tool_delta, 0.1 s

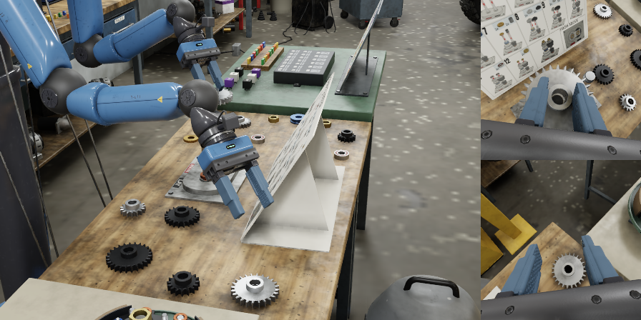R 10 540 961, 43 68 -59, -81 0 -59, 54. L -80 487 1470, 36 68 -63, -87 0 -49, 33. Base. Camera 734, -1 43 91, 100 2 0

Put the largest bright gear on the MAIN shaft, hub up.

R500500499 L494501503500500500467 B500500500
